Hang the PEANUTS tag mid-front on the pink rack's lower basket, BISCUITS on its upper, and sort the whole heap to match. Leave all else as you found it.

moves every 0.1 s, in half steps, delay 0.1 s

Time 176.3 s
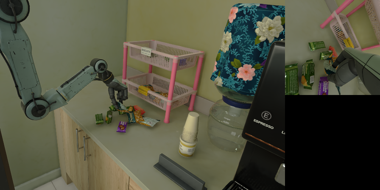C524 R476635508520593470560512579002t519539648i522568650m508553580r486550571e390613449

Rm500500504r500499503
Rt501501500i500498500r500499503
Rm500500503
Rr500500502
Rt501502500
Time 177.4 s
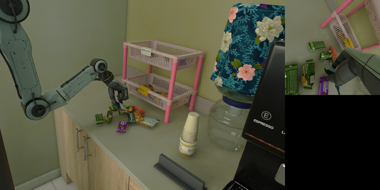C524 R476635508520593470560512579002t519539649i522568651m508553587r486549578e390613449

Rt501502500
Rr500500501
hold
hold
hold
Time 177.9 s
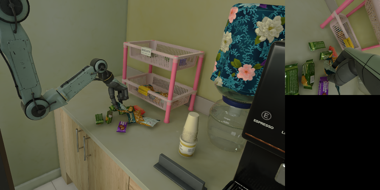C524 R476635508520593470560512579002t519538649i522567651m508553588r486549578e390613449

hold
hold
hold
hold
hold
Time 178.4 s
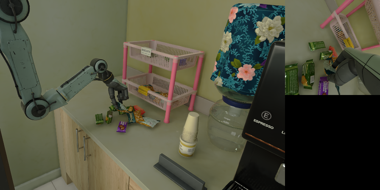C524 R476635508520593470560512579002t519538649i522567651m508553588r486549578e390613449

hold
hold
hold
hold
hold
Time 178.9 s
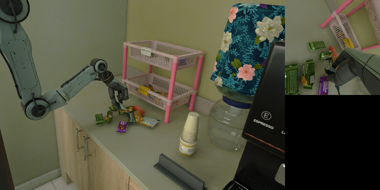C524 R476635508520593470560512579002t519538649i522567651m508553588r486549578e390613449

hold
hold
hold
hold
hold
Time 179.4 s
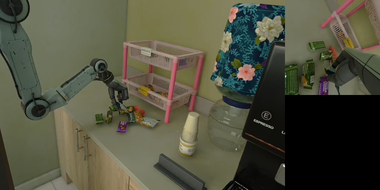C524 R476635508520593470560512579002t519538649i522567651m508553588r486549578e390613449

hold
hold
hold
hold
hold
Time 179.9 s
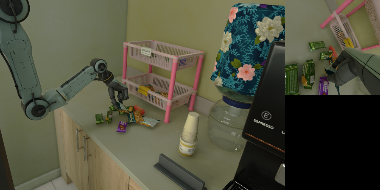C524 R476635508520593470560512579002t519538649i522567651m508553588r486549578e390613449

R504490502498494496500
R512480504494486488500t501506498i501494498r500500499
R518472505491478482500t502510497i502490497m500500497r500500497
R520466507491474480500t502512497i502489496m500500496r500500496
R522464507491474478500m500500496
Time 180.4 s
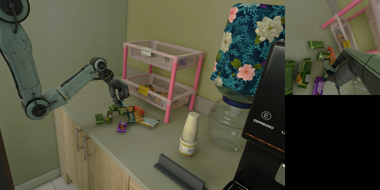C524 R479631509531590469553511584000t519540648i522566650m508553587r486549577e391613449

R522466505491474476500m500500496r500500497
R522466505493474476500m500500496r500501497
R522468505495474476500m500500496r500501497
R524470503495474476500m500500496r500501497
R524468503497474474500m500500497r500501497
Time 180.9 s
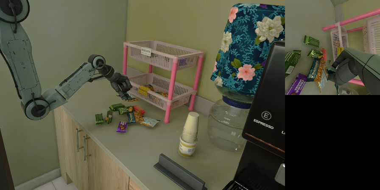C524 R486621511557578474532508594000t518542648i522565650m508553580r486550572e390613448

R526470505499474474500m500501497r500501497
R526472505499474476500
R526472505499474474500r500501498
R528474505501474474500
R530476503503474474500
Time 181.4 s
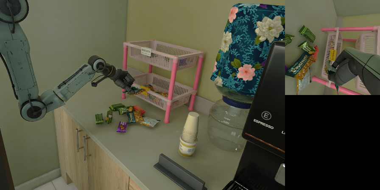C524 R495612513579561490508505600000t518542648i522565650m508554576r486551568e388613446

R530478505503474476500
R534480509505474476500
R541480512507474474500
R551484520507476474500
R561486532507478476500
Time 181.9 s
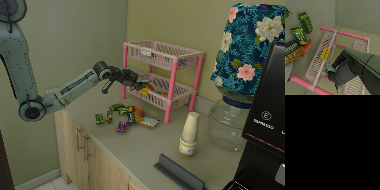C524 R505605516590540514484502599000t518542648i522565650m508554576r486552567e389613445

R570492543507484480500
R576500553505490486500
R576504559504496490500
R575508563502498492500
R573510563500498494500
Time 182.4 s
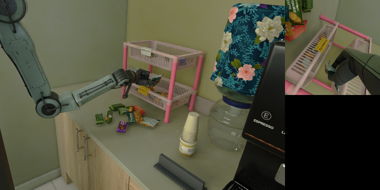C524 R525603529593523527472500596000t518542648i522565650m508554576r486552567e406610452

R570512559500500498500
R560524548498500510500
R547534536493498522500
R533536521491498528500
R520534509491500530500
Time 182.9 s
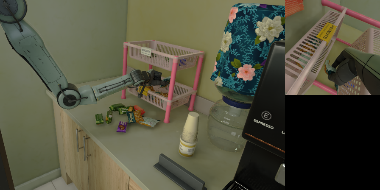C524 R544610544591531527471500596000t518542648i522565650m508554576r486552567e427601463

R514534503491500530500
R512532504491500528500
R514532503491500528500
R514532503491500528500
R512528502493500526500
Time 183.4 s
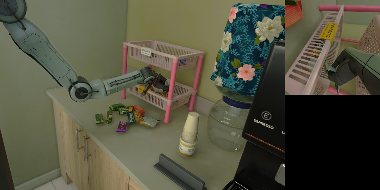C524 R547619545580555524471500596000t518542648i522565650m508554576r486552567e436595467

R508522502495500520500
R504510500496500512500
R502502500
hold
hold
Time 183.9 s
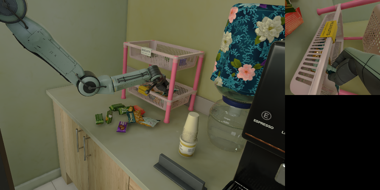C524 R549625545571567521471500596000t518542648i522565650m508554576r486552567e443590469

hold
hold
hold
hold
R498502500t501502500i500498500m500500501r500499502
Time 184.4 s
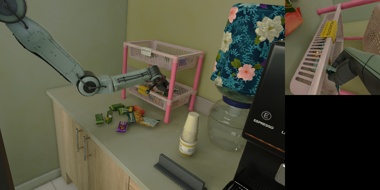C524 R549625545571567521471500596000t519542648i522565650m508554576r486552567e443590469

Rt500477504i497525504m500500502r500498506
R500502500t501457502i497546502m500499507r500497509
Rt501453498i498550498m499499512r500500508
Rt500466495i500535494r500499507
Rm500500506
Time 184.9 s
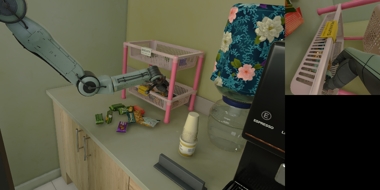C524 R549625545571567521471500596066t520498650i519614651m508552586r486550577e443590469

hold
Rt500498500
hold
R498498500500500498500
R494488498504500490500
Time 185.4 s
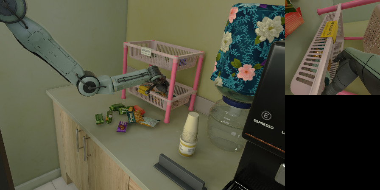C524 R549625545571567521471500596080t519486647i520619650m508553590r486548580e443590469

R490476498505500482500
R484466499507500474500
R480460497511500466500
R480458497511500464500
R480456497511500464500
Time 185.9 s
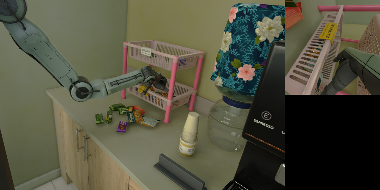C524 R546616545584548525471500596080t519487647i520619650m508553590r486548580e431599465

R472456489511500464500
R459458478511500466500
R440466458507500478500
R424478441
R417488433500500502500
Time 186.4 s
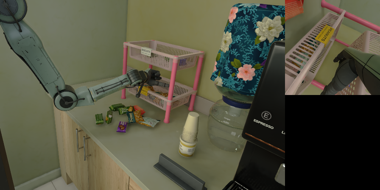C524 R536605539593522528471500596080t519487647i520619650m508553590r486548580e417606458

R417494433498504506500
R424504441496514512500
R430512451497522518500
R445516466499528520500
R461520480499532520500
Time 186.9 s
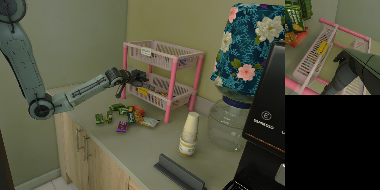C524 R515604522593530519480500598080t519487647i520619650m508553590r486548580e396612448

R473522487501534520500
R480522493503534520500
R486520497503532518500
R488520498505532516500
R490522500505534516500
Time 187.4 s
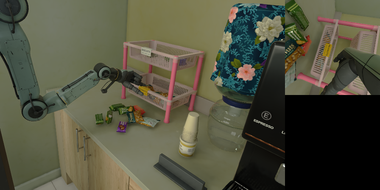C524 R507611517588547491511497599080t519487647i520619650m508553590r486548580e390613447

R492522500507534518500
R494522502507532516500
R496522502507532516500
R496522502511534516500
R496524502511534514500
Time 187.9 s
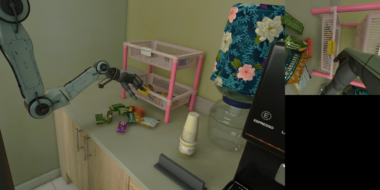C524 R504618516571563467546495589080t519487647i520619650m508553590r486548580e394612453

R496524502511532514500
R496526502513532514500
R496526502512532512500
R496528500512532512500
R496528500514532509500
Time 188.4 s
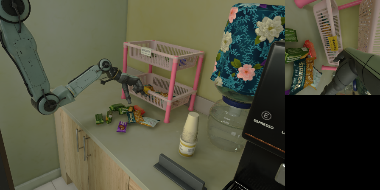C524 R502625516552574456569494572080t519487647i520619650m508553590r486548580e398611458

R496530500516532509500
R496532500516532509500
R496534498514530507500
R496532500512526506500
R498528500510520504500
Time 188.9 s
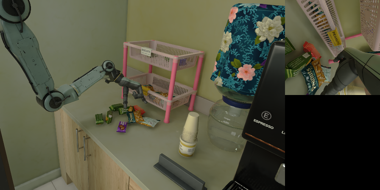C524 R500635516531584455589492546080t519487647i520619650m508553590r486548580e401609463

R498516500506510500500
hold
hold
hold
hold
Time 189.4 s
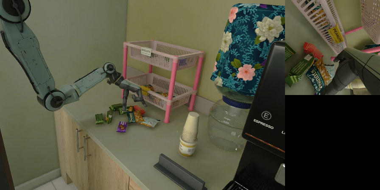C524 R499639516526586457593491537080t519487647i520619650m508553590r486548580e402609464

hold
hold
hold
hold
hold
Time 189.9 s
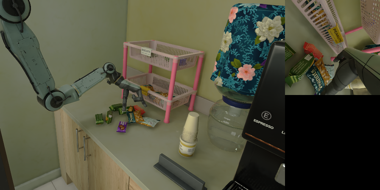C524 R499639516526586457592491537080t519487647i520619650m508553590r486548580e402609464

hold
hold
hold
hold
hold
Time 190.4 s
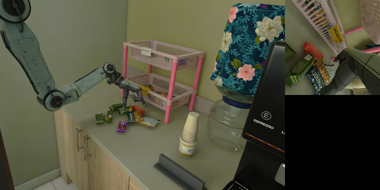C524 R499639516526586457592491537080t519487647i520619650m508553590r486548580e402609464

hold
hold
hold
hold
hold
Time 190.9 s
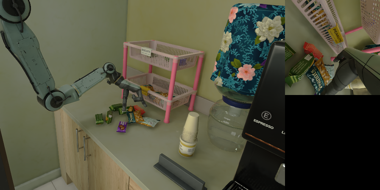C524 R499639516526586457592491537080t519487647i520619650m508553590r486548580e402609464

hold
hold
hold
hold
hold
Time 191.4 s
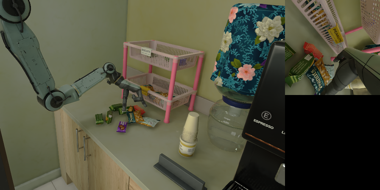C524 R499639516526586457592491537080t519487647i520619650m508553590r486548580e402609464

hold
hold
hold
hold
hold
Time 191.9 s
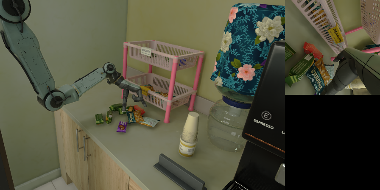C524 R499639516526586457592491537080t519487647i520619650m508553590r486548580e402609464

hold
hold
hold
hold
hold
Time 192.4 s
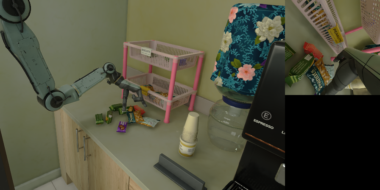C524 R499639516526586457592491537080t519487647i520619650m508553590r486548580e402609464

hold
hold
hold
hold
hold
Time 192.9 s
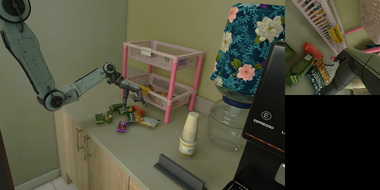C524 R499639516526586457592491537080t519487647i520619650m508553590r486548580e402609464

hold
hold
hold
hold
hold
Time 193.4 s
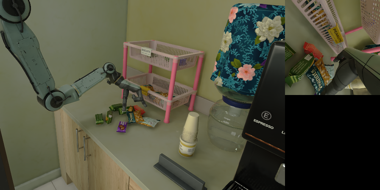C524 R499639516526586457592491537080t519487647i520619650m508553590r486548580e402609464

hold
R500514500500494500500t500504501i500502499
R498524500502490498500
R498518498502492498500
Ri500504499
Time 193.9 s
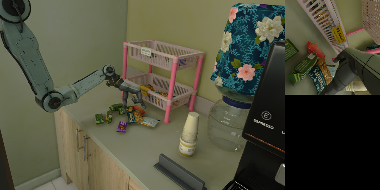C524 R499642516528586459591490541075t520490648i520617651m508553590r486548580e401610462

hold
hold
R500504500t500501500
R500530500t500505500i500497500
R500556500t500508500i500493500
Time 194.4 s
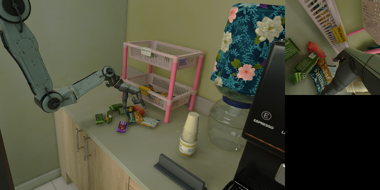C524 R499643516529587459590489542076t519492648i520621650m508553590r486548580e400610461

R500552500t500510500i500491500
R500534500t500510500i500491500
R500516500t500511500i500491500
Rt500511500i500490500
R500500500t500511500i500490500
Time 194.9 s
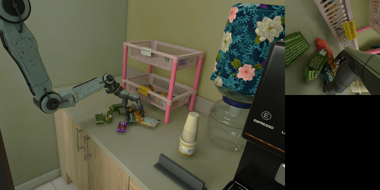C524 R499653516529586459590490542053t519507649i520606650m508553590r486548580e399610460

Rt500511500i500489500
Rt500510500i500488500
Rt500510500i500488500
Rt500510500i500488500
Rt501510500i501488500
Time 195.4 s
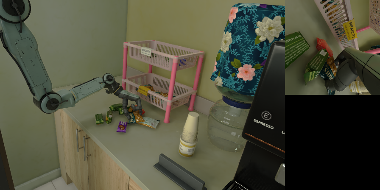C524 R499653516529586459590490542032t519520649i520590650m508553590r486548580e399610460

Rt500510500i501487500
Rt500511500i501487500
Rt500502499i500495499
Rt501508498i502491498m500500499r500500499
Rt501512498i502487497m500500496r500500496
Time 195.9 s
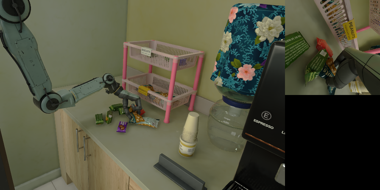C524 R499653516529586459590490542021t519526649i520579651m508553590r486548580e399610460

R500496500t501515498i502486497
R500480500m500500496r500500496
R500460500i501491498m500500496r500500497
R500440500t500509498m500500496r500500497
R500428500t500509498i501492498m500500496r500501497
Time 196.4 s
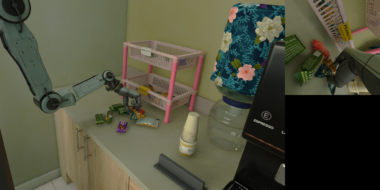C524 R499647516529587459590490542008t520534649i522570649m508553583r486548574e399610460

R500436500t500509498m500500496r500501497
R500454500t501509498i501493498m500500496r500501497
R500476500t501509498i501493498m500500497r500501497
Rm500501497r500501497
Ri501493498r500501498
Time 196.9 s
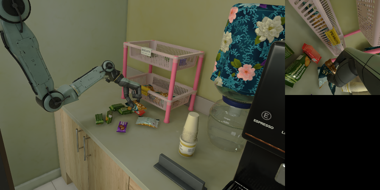C524 R499635516529587459590490542003t520537648i522567649m508553577r486550569e401610462

Rt501509498r500502499
hold
Ri501493498
hold
Rt500506499i501494499
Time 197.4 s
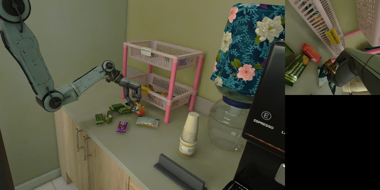C524 R499635516529586459590490542003t520539648i522567649m508554576r486552568e401610462

Rt500505499i501496499r500499500
Rt500504499i500497499m500500502r500499501
Rt500503499i500497499m500499503r500498503
Rm500499505r500499504
Rt500503500i500497500m500499504r500499504
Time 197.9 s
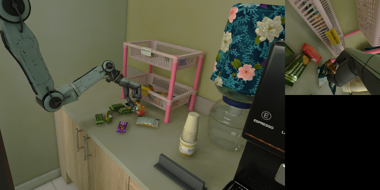C524 R499635516529586459590490542004t520538648i522568650m508553578r486550570e401610462

R498494502498496498500t500502500i500498500m500500504r500499504
R496486504492488496500m500500504r500499503
R494480508488480496500t500503499r500499503
R492474510486474495500m499500503
R492470512486470493500r500500502
